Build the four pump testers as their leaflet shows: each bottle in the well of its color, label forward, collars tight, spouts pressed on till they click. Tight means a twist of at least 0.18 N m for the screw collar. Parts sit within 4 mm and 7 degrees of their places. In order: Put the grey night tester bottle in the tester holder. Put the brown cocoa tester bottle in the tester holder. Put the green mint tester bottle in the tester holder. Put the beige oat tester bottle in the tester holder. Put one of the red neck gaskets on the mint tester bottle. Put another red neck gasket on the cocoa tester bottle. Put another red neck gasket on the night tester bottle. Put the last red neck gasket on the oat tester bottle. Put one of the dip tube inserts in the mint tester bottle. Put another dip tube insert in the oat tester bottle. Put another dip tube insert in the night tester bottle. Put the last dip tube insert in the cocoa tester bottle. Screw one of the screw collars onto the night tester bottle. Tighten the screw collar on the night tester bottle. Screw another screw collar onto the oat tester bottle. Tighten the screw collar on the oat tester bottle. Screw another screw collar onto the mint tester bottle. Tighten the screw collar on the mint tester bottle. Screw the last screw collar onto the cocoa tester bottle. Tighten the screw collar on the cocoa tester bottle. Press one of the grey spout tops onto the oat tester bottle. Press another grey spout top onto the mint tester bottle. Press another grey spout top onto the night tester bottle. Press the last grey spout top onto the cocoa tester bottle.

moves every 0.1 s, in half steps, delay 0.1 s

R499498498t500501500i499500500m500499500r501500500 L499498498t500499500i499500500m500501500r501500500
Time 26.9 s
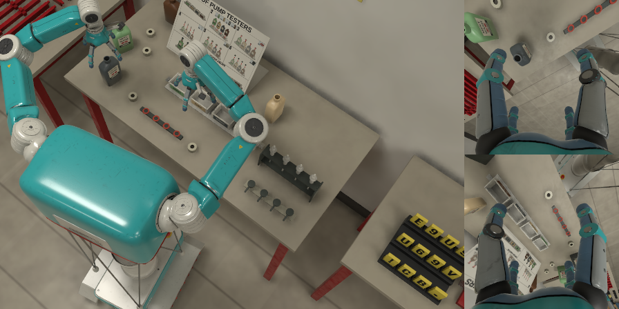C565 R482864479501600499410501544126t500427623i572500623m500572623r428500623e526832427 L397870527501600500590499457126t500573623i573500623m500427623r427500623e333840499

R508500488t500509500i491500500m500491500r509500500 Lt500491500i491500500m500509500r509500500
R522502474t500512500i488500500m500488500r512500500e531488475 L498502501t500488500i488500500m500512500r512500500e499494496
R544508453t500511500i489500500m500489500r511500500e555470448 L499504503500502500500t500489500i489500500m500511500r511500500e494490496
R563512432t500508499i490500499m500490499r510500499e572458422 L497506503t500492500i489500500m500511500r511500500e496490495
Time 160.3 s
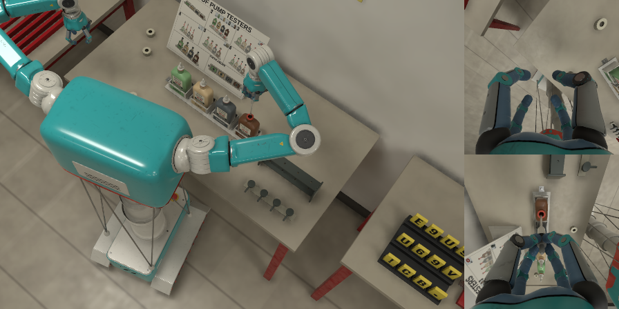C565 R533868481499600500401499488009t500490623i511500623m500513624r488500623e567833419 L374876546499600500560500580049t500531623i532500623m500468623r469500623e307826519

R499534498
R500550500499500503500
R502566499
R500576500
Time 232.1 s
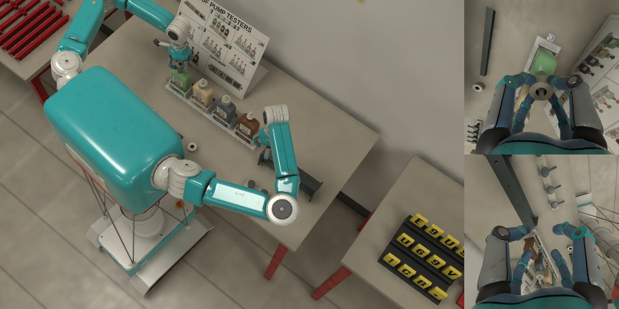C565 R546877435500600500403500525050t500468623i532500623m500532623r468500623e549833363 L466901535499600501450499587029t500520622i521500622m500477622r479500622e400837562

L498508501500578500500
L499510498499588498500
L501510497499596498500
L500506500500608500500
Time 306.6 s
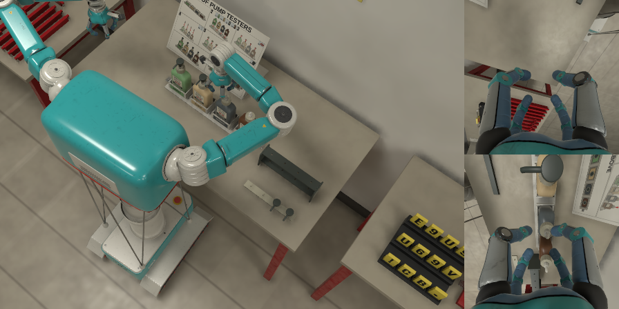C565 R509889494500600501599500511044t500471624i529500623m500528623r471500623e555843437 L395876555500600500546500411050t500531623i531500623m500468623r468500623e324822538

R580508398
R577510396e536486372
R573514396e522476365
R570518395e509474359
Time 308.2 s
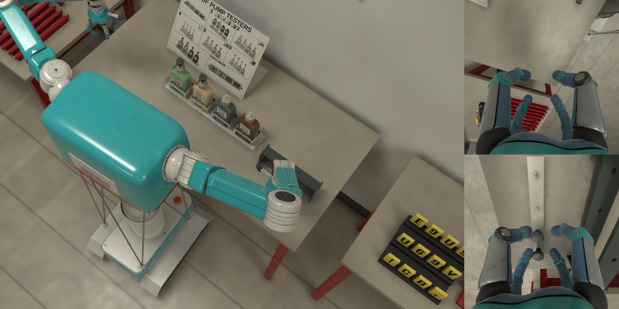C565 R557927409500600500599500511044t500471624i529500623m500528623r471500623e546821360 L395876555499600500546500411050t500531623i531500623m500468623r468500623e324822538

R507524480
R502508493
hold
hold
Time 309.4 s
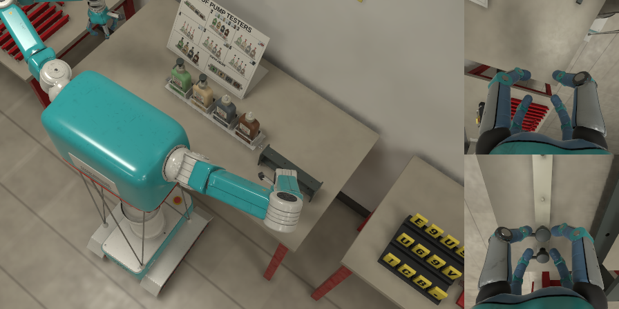C565 R558931406500600500599500511044t500471624i529500623m500528623r471500623e547823360 L395876555499600500546500411050t500531623i531500623m500468623r468500623e324822538

R501510504
R501516504
R501518502
R498518501
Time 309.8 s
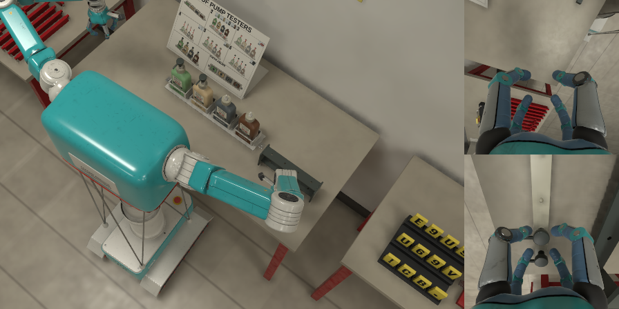C565 R559935407500600500599500512044t500471624i529500623m500528623r471500623e549826360 L395876555500600500546500411050t500531623i531500623m500468623r468500623e324822538

R499516498499500498500
hold
hold
hold
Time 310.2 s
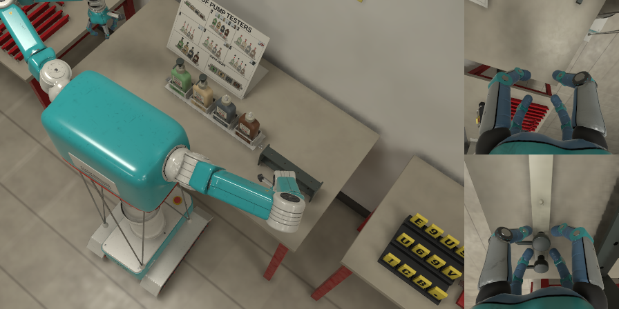C565 R559937407500600500599500512044t500471624i529500623m500528623r471500623e550828361 L395876555499600500546500411050t500531623i531500623m500468623r468500623e324822538

R500498500t500505500i497500501m500496501r505500500
Rt500506500i496500501m500495501r506500500
Rt500506500i496500500m500495500
Rt500506500i494500500m500494500r506500500
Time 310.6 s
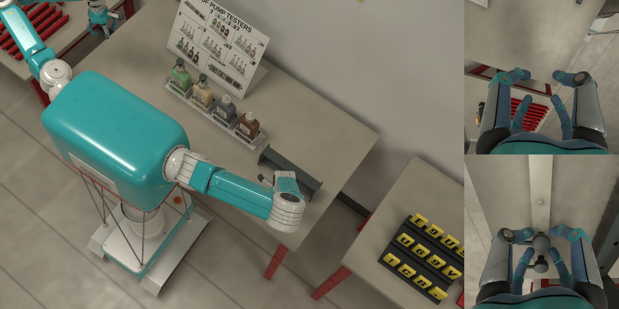C565 R559937407500600500599500512036t500476624i526500624m500525624r475500624e550828361 L395876555499600500546500411050t500531623i531500623m500468623r468500623e324822538

Rt500506500i494500500m500493500r506500500
Rt500506500i495500500m500494500r506500500
Rt500506500i494500500m500493500r506500500
Rt500501499i494500500m500498499r501500499
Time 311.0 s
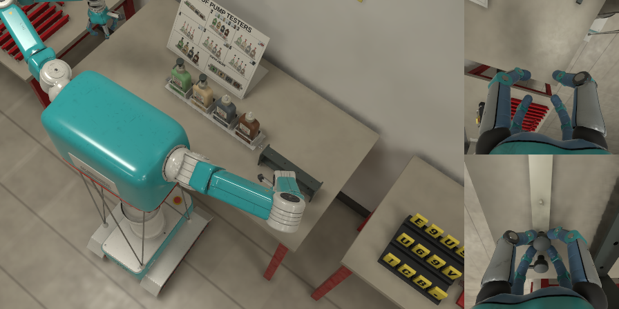C565 R559937407501600500599499512026t500481624i520500623m500520624r480500624e550828361 L395876555500600500546500411050t500531623i531500623m500468623r468500623e324822538

Ri494500500
Rt500507497i495500497m500491496r508500496
Rt500512495i489500494m500484493r515500494
Rt500513495i487500493m500483493r517500493
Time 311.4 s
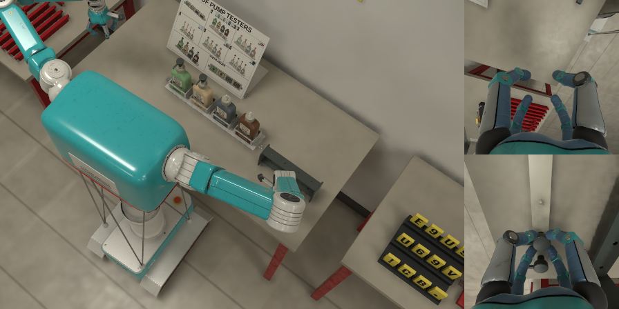C565 R559937407501600500599499512025t500482624i518500624m500520624r480500623e550828361 L395876555499600500546500411050t500531623i531500623m500468623r468500623e324822538

R499496498
R499484498
R499468503t500511495
R495448515
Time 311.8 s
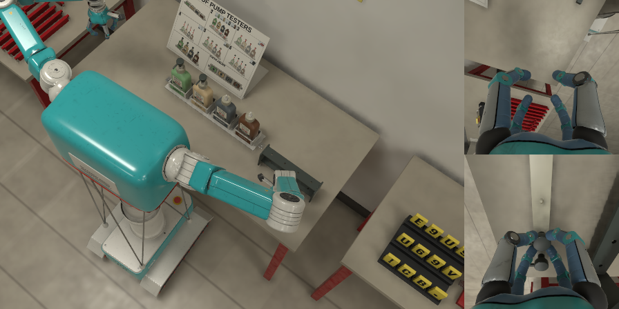C565 R559935407500600500599500512023t500483624i518500623m500519624r481500623e549827361 L395876555499600500546500411050t500531623i531500623m500468623r468500623e324822538

R489430532
R478422558
R470424581
R464430594
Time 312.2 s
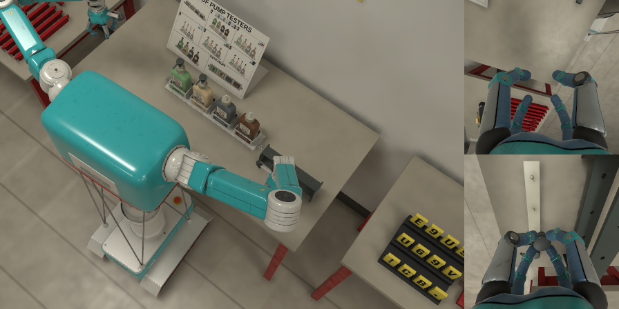C565 R555921416501600500599499512023t500483624i518500623m500519624r481500623e547822360 L394876555500600500546500411050t500531623i531500623m500468623r468500623e324822538

R461432597i486500493m499483492r516500493
R457436599m499483492
R455438599m499483492e544544569
R453440598501500502500m499483492
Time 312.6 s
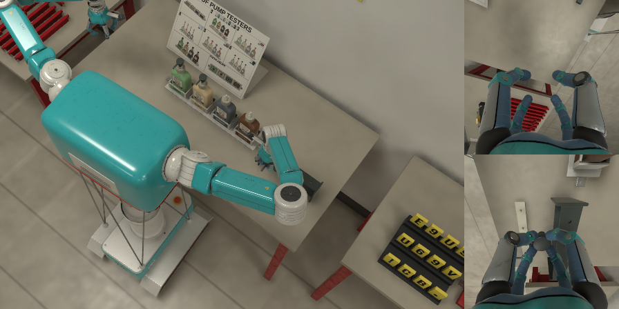C565 R547907437501600500599499512023t500483624i518500623m500519624r481500623e553829367 L395876554500600500546500411050t500531623i531500623m500468623r468500623e324822538

R452440596
R448440596
R445442595
R443448596500500500500
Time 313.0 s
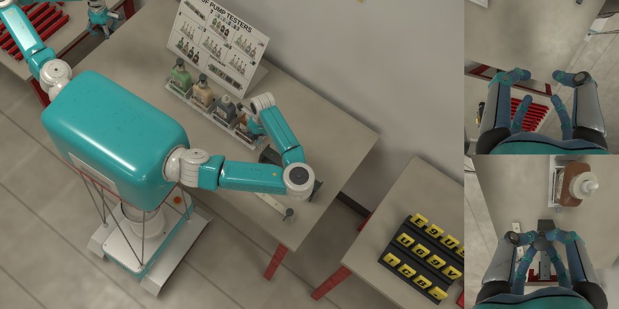C565 R535893461500600500599500512023t500483624i518500623m500519624r481500624e563838394 L395876555499600500546500411050t500531623i531500623m500468623r468500623e324822538

R439454597
R436466598
R431476598
R432482594
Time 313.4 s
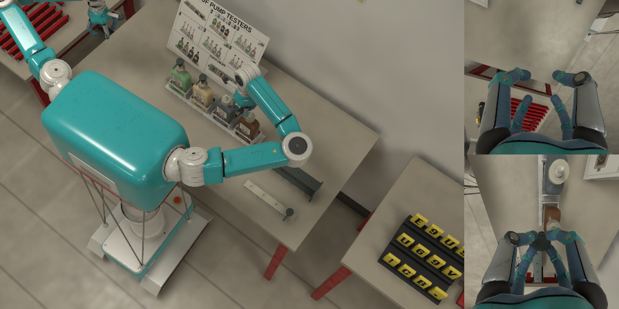C565 R523886480500600500599500513023t500483624i518500623m500519624r481500624e562841416 L395876555499600500546500411050t500531623i531500623m500468623r468500623e324822538

R435488586
R447494568
R464500544e473494551
R480500521t500512494i485500492m499482491r517500492e486496525
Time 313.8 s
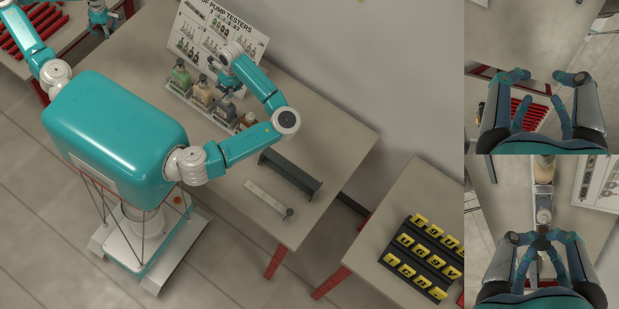C565 R510885498501600499599499513023t500483624i518500623m500519624r481500624e553841440 L395876555499600500546500411050t500531623i531500623m500468623r468500623e324822538

R491498506m499482491
R497498499501500502500m499482491
R500496500t500511496i487500494m499484493r515500494
Rm498484493
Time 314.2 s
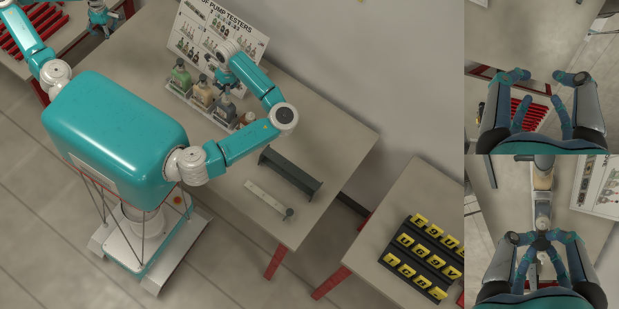C565 R509885499500600500599500513022t500483624i518500623m500519624r481500624e552841441 L395876555499600500546500411050t500531623i531500623m500468623r468500623e324822538

Rt500511495m498484493r515500493
Rm498484493
Rm498484493
Rm498484493
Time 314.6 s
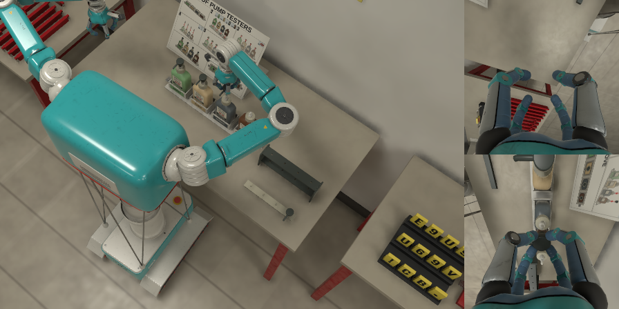C565 R510885499500600500599500513023t500483624i518500623m500519624r481500624e552841441 L395876555499600500546500411050t500531623i531500623m500468623r468500623e324822538

Rm498484493
R499498496m498484493
Rm498484493
Rm498484493
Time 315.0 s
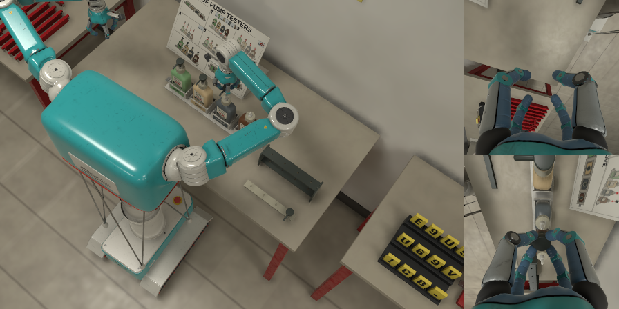C565 R509885499500600500599500513023t500483624i518500623m500519624r481500624e552841441 L395876555499600500546500411050t500531623i531500623m500468623r468500623e324822538

Rm498484493
Rm498484493
Rm498484493
R499502498m498484493
R502510499m498484493
R504520499m498484493
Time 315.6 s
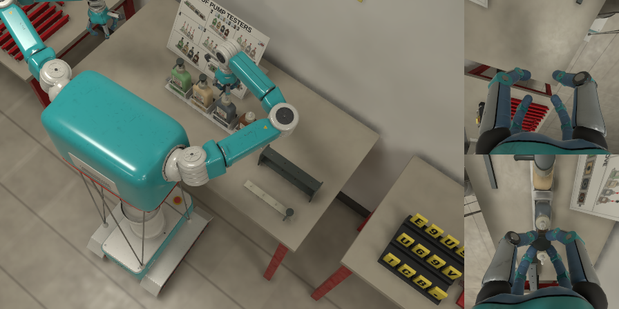C565 R510885499500600500599500513023t500483624i518500623m500519624r481500624e552841441 L395876555499600500546500411050t500531623i531500623m500468623r468500623e324822538

R502524499m498484493r516500493
R499524498501500497500m498484493
R499522498m498484493
R499520498m498484493
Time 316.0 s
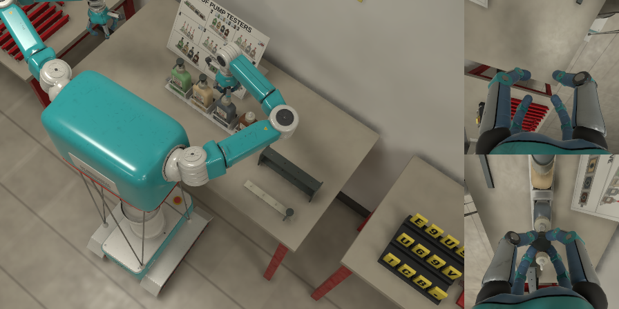C565 R510891499501600500599499513023t500483624i518500623m500519624r481500624e553845441 L395876555499600500546500411050t500531623i531500623m500468623r468500623e324822538

R499518498m498484493
R499512498m498484493
R499504498m498484493
Rm498483493
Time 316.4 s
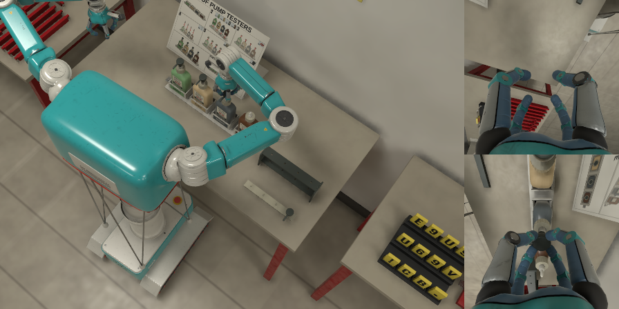C565 R510895499501600500599499513023t500483624i518500623m500519624r481500624e553847441 L395876555499600500546500411050t500531623i531500623m500468623r468500623e324822538

Ri488500494m498483493
Rm497483492
R500500500t499516492i481500490m497477488r522500489
R500502500t499520489i475500485m497471483r527500484
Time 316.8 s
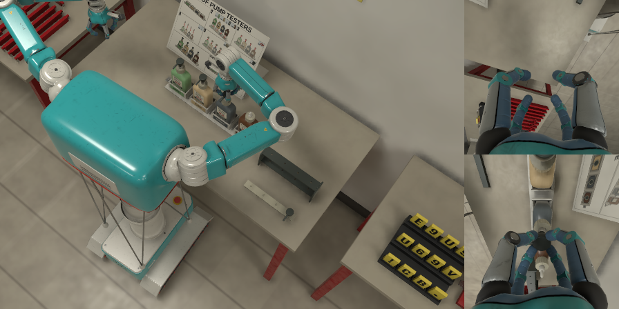C565 R510895499501600500599499513023t500483624i518500623m500519624r481500624e553847441 L395876555499600500546500411050t500531623i531500623m500468623r468500623e324822538

R499506498i475500484m497471482r528500483
R499510498m497471482
R499514498t499521488i474500483m497470481r529500482
R499518498t499524485i471500480m498467478r532500479
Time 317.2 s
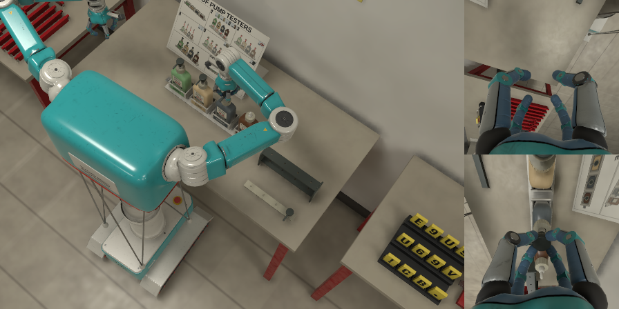C565 R510896499501600501599499513022t500483624i517500622m500519624r481500623e553847441 L394876555500600500546500411050t500531623i531500623m500468623r468500623e324822538

R499520498t499526484i468500478m498465475r534500476
R501522497t500527482i467500476m500463473r536500474
R501524497
hold
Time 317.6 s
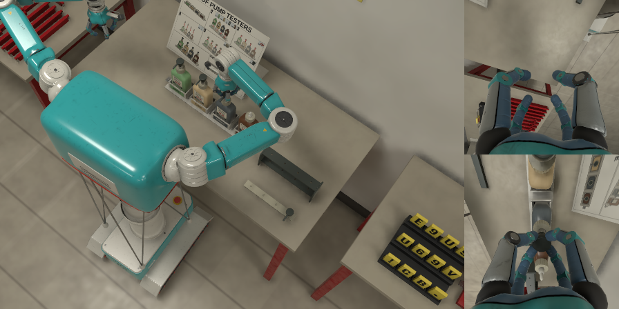C565 R510896499501600501599499513022t500484623i517500622m500519624r482500623e553848441 L394876554500600500546500411050t500531623i531500623m500468623r468500623e324822538

R501520497
R501510497
R501502497
R501494497
R500488496
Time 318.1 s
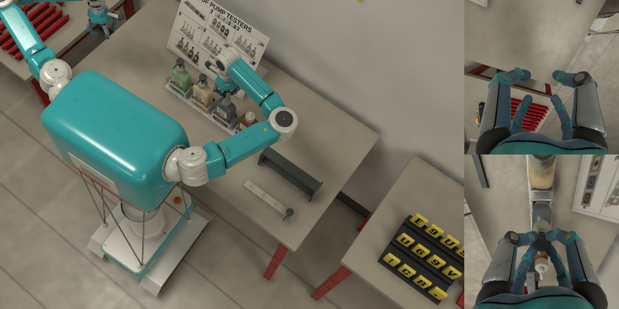C565 R510896499501600500599499513022t500484623i517500622m500519624r482500623e553847441 L395876555499600500546500411050t500531623i531500623m500468623r468500623e324822538

R499486498
R497488499
Rt500524485i470500480m500466477r533500478
Rt500520489i476500486m500471483r527500484
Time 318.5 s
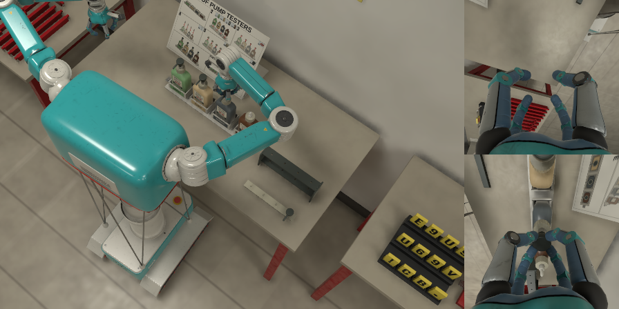C565 R510894499501600500599499513022t500483623i517500622m500519624r482500623e553847441 L395876555500600500546500411050t500531623i531500623m500468623r468500623e324822538

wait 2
R499502498i475500485
R499506498
R499506498
R499504498
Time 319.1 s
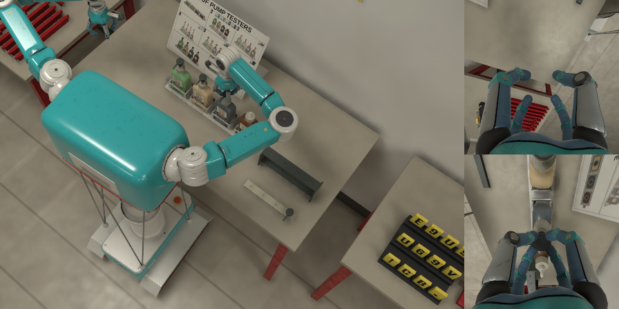C565 R510895499501600500599499513022t500483624i517500623m500519624r482500623e553847441 L395876555499600500546500411050t500531623i531500623m500468623r468500623e324822538

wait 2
Rt500516492i479500489m500476487r523500488
Rt500506498i493500497m500491497r508500497
Rt500499500i501500500m500501500r499500500
Rt500498500i502500500m500502500r498500500
Rt500497499i503500499m500503499r497500499
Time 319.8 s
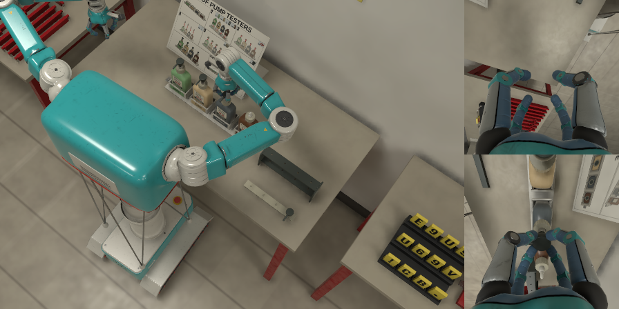C565 R510896499501600500599499513026t500481624i519500623m500521624r480500624e553847441 L395876555500600500546500411050t500531623i531500623m500468623r468500623e324822538

Rt500496499i504500499m500504499r496500499
Rt500489499i511500500m500510499r490500499
Rt500491500i509500501m500507500r493500500
Rt500495500m500505500
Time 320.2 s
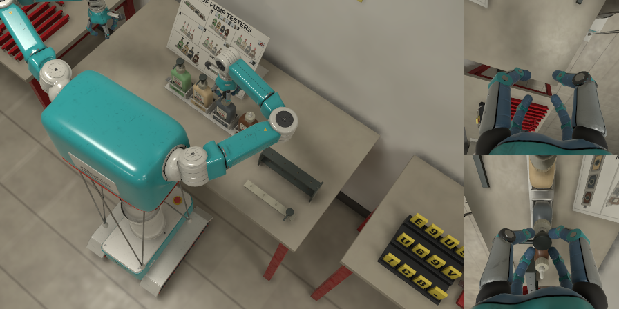C565 R510896499501600500599499513039t500474623i525500623m500526623r474500623e553847441 L395876555499600500546500411050t500531623i531500623m500468623r468500623e324822538

Rt500499500i501500500m500501500
R499494498
R500478496
R506460489
R520456464
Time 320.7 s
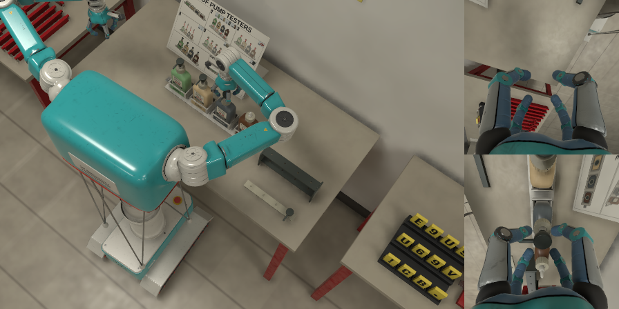C565 R510894498501600500599499513044t500471623i529500623m500529623r472500623e553847440 L395876555499600500546500411050t500531623i531500623m500468623r468500623e324822538

R537466436
R553486410
R562502396e540486379
R566514388e530484363
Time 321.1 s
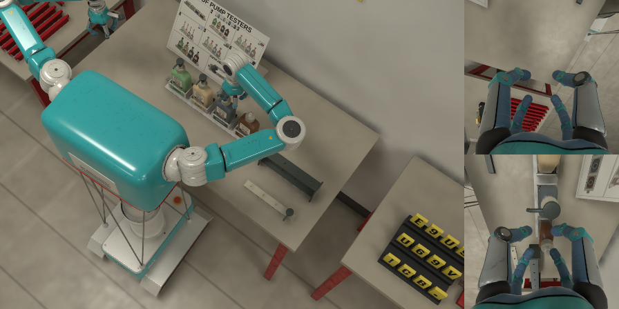C565 R518888486501600501599499512044t500471623i529500623m500529623r472500623e559843427 L395876555500600500546500411050t500531623i531500623m500468623r468500623e324822538

R566520388
R564532391
R564542395
R562548396
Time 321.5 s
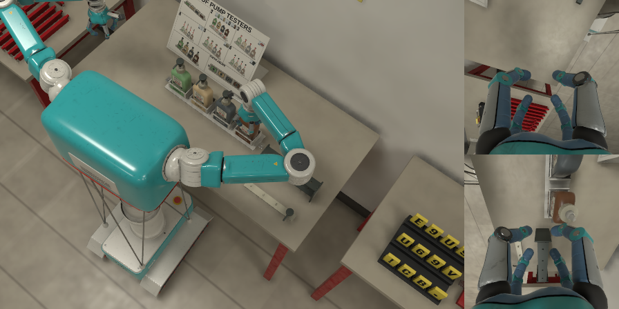C565 R532893463501600501599499512044t500471623i529500623m500529623r472500623e563839397 L395876555499600500546500411050t500531623i531500623m500468623r468500623e324822538

R560550397
R559552399
R561554399
R561552399
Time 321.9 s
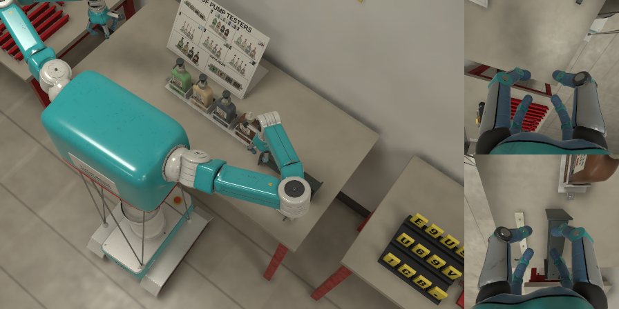C565 R546906438500600500599500513044t500471623i529500623m500529623r472500623e553828367 L395876555499600500546500411050t500531623i531500623m500468623r468500623e324822538

R562552400
R563554398
R561554399
R560554401
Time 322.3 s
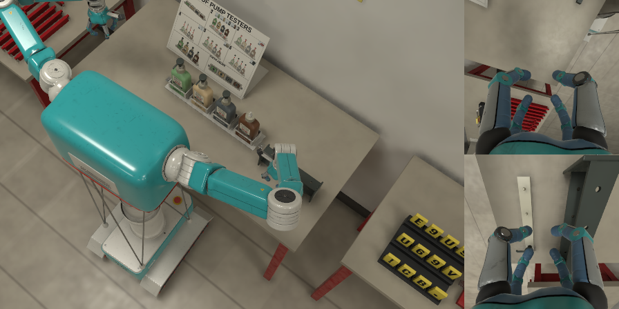C565 R560918416500600500599500512044t500471623i529500623m500529623r471500623e545819359 L395876555500600500546500411050t500531623i531500623m500468623r468500623e324822538

R555552412
R542544432
R525536456
R511520479
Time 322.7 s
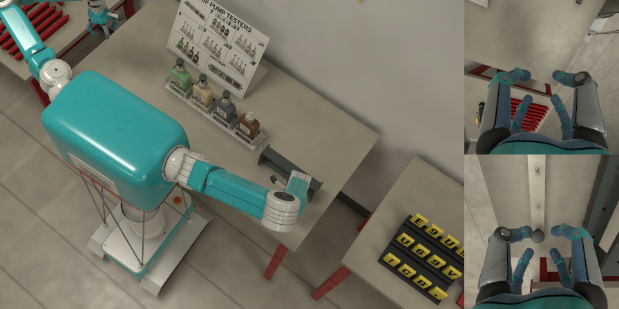C565 R570929399500600500599500512044t500471623i529500623m500529623r471500623e545820359 L395876554500600500546500411050t500531623i531500623m500468623r468500623e324822538

R503508492
hold
hold
hold
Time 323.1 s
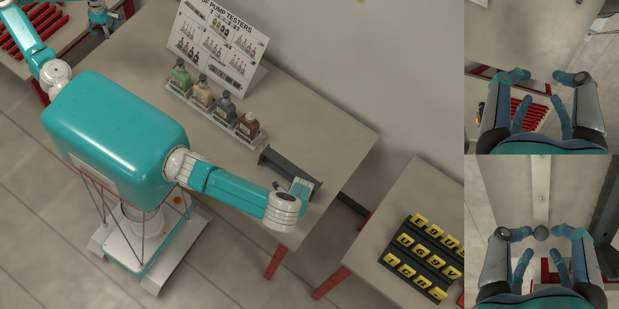C565 R571931397500600500599500512044t500471623i529500623m500529623r471500623e546821359 L395876555500600500546500411050t500531623i531500623m500468623r468500623e324822538

hold
hold
R499498503
hold
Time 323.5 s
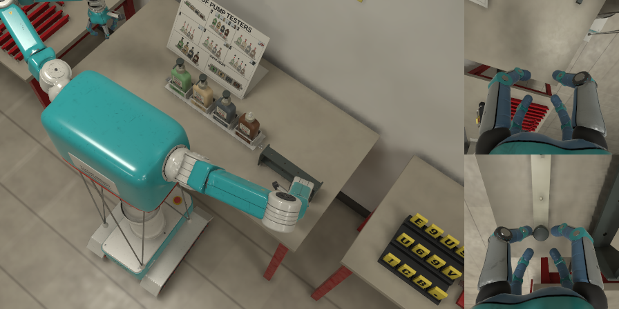C565 R571931397500600500599500512044t500471623i529500623m500529623r471500623e546821359 L395876555500600500546500411050t500531623i531500623m500468623r468500623e324822538

hold
hold
R497512499
R497526499
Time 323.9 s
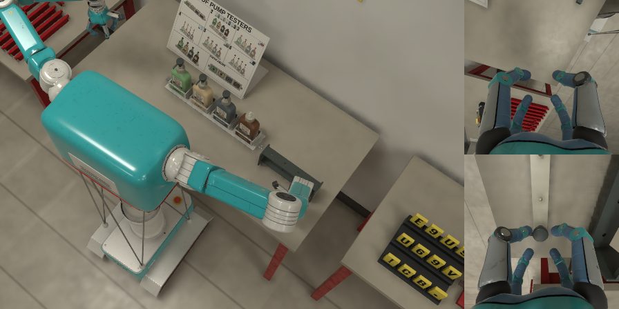C565 R571931398500600500599500512044t500471623i529500623m500529623r471500623e546822359 L395876555500600500546500411050t500531623i531500623m500468623r468500623e324822538

R497530499
R497522499
R499510498
hold
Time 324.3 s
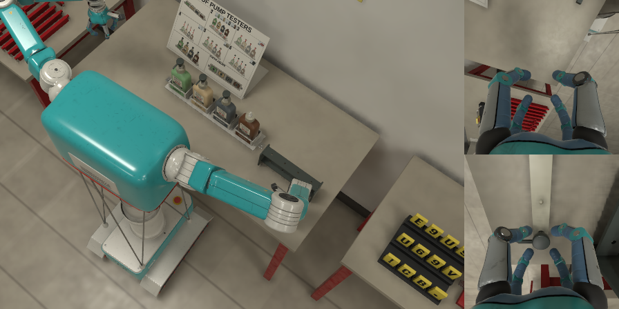C565 R570937398500600500599500512044t500471623i529500623m500529623r471500623e548825360 L395876555499600500546500411050t500531623i531500623m500468623r468500623e324822538

R500498500
hold
Rt500504500i496500500m500495500r504500500
Rt500505500m500494500r505500500
Rt500505500i496500500r505500500
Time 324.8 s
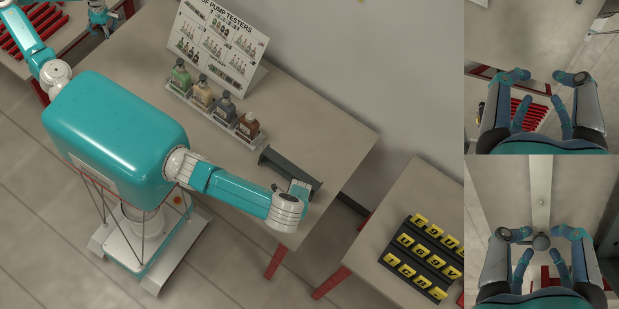C565 R570937398500600500599500512041t500473623i527500623m500527623r473500623e548825360 L395876555500600500546500411050t500531623i531500623m500468623r468500623e324822538

Rt500505500i496500500m500494500r505500500
Rt500505500i496500500m500494500r505500500
Rt500505500i496500500m500494500r505500500
Rt500505500i496500500m500494499r505500500
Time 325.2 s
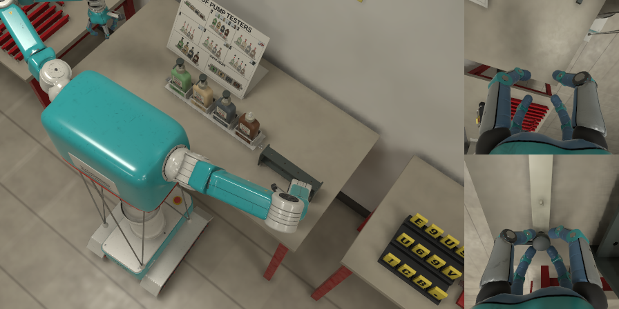C565 R570937398500600500599500512028t500479623i523500623m500521624r478500623e548825360 L395876555499600500546500411050t500531623i531500623m500468623r468500623e324822538

Rt500501500i496500500m500499499r501500500
Ri496500500
Rt500500499i495500500
Rt500503499i499500500m500497499r503500499
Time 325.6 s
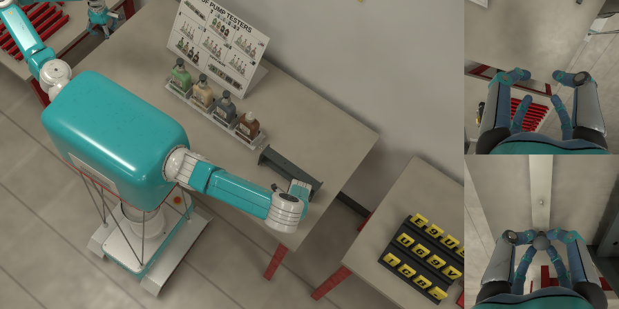C565 R570937398500600500599500512027t500480624i519500623m500520623r479500624e548825360 L395876555499600500546500411050t500531623i531500623m500468623r468500623e324822538

Rt500508497i493500497m500490496r511500496
Rt500512495i487500493m500484493r517500492
Rt500512495i485500492m500483492r518500492
R499496498i485500492m500483492r517500492
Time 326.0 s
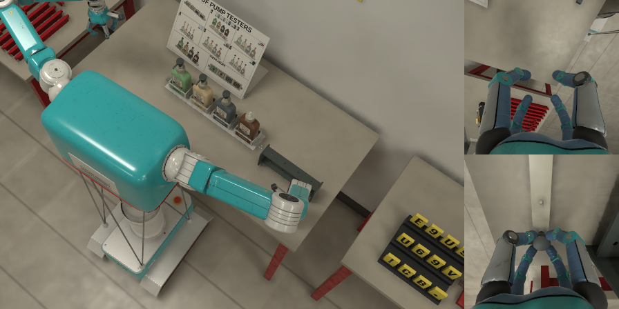C565 R570937398500600500599500512023t500482623i518500623m500519623r481500623e548825360 L395876555499600500546500411050t500531623i531500623m500468623r468500623e324822538

R500484500t500511495
R499468503i485500492r517500491
R494448511t500512494r518500491
R486432525i484500492m500483491
